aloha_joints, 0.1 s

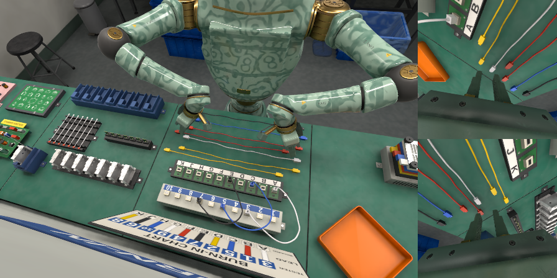R joints 111 28 -125 121 112 -98 51, 388 -197 99, 9 -38 -92, 94 -27 20, 26. L joints 101 38 -114 124 107 -110 53, 398 220 100, 14 35 -93, -92 -29 -25, 26. Torso joints 343. Base. Camera 812 88 818, -47 -21 -86, -26 96 -9
[1.771, 0.670, -1.995, 2.164, 1.872, -1.919, 0.924, 0.23, 1.935, 0.482, -2.183, 2.117, 1.950, -1.719, 0.886, 0.23, 0.343, 0.000, 0.000, 0.000]

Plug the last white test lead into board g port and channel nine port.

[1.765, 0.591, -2.070, 2.081, 1.985, -2.021, 0.774, 0.23, 1.890, 0.366, -2.222, 2.024, 2.052, -1.797, 0.761, 0.23, 0.343, 0.000, 0.000, 0.000]
